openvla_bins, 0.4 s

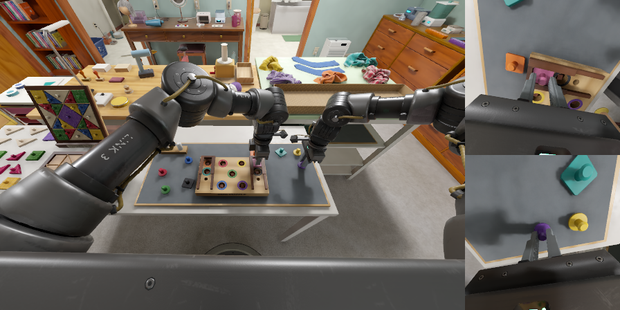R 321 32 698, 0 59 80, 0 -80 59, 16. L 108 18 672, 0 60 80, 1 80 -60, 26. Base. Head 1 53. Camera 623, 0 -60 -80

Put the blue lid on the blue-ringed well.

106 117 97 128 128 128 22 93 115 117 128 128 128 77 128 128 128 128 128
